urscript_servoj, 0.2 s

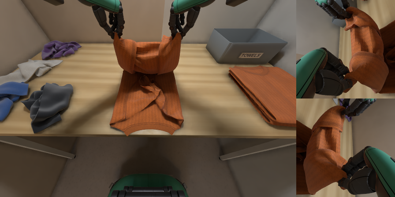R joints 108 48 -63 102 86 -70 -17, 596 -105 218, 39 -7 -92, 40 91 10, 1, tips 14 38 125, 21 55 126, 4 53 128, -12 47 121, -28 49 109. L joints 115 51 -72 103 91 -66 -18, 595 113 221, 39 7 -92, -40 91 -10, 0, tips 14 -39 125, 20 -55 126, 2 -52 127, -12 -47 121, -28 -49 110. Torso joints 123. Base. Head 0 34. Camera 209 0 348, 63 0 -78, 0 -100 0
servoj([1.8826, 0.8316, -1.1017, 1.7851, 1.4952, -1.2301, -0.2995]) # right
rq_move(252) # right
set_thumb([0.014, 0.038, 0.125]) # right
set_index([0.021, 0.055, 0.126]) # right
set_middle([0.004, 0.053, 0.128]) # right
set_ring([-0.012, 0.047, 0.121]) # right
set_little([-0.028, 0.049, 0.109]) # right
servoj([2.0104, 0.8893, -1.2556, 1.7935, 1.5806, -1.1500, -0.3129]) # left
rq_move(255) # left
set_thumb([0.014, -0.039, 0.125]) # left
set_index([0.020, -0.055, 0.126]) # left
set_middle([0.002, -0.052, 0.127]) # left
set_ring([-0.012, -0.047, 0.121]) # left
set_little([-0.028, -0.049, 0.110]) # left
set_torso([0.123])
set_base([0.000, 0.000, 0.0000])
set_head([0.0002, 0.6014])

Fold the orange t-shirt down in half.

servoj([1.8806, 0.8239, -1.1048, 1.7688, 1.4955, -1.2284, -0.3084]) # right
rq_move(255) # right
set_thumb([0.021, 0.085, 0.098]) # right
set_index([0.020, 0.030, 0.113]) # right
set_middle([0.005, 0.036, 0.118]) # right
set_little([-0.027, 0.049, 0.109]) # right
servoj([2.0073, 0.8809, -1.2584, 1.7773, 1.5817, -1.1488, -0.3215]) # left
set_thumb([0.021, -0.085, 0.097]) # left
set_index([0.020, -0.030, 0.113]) # left
set_middle([0.005, -0.037, 0.118]) # left
set_little([-0.028, -0.050, 0.110]) # left
set_base([-0.012, 0.000, -0.0004])
set_head([0.0031, 0.6008])
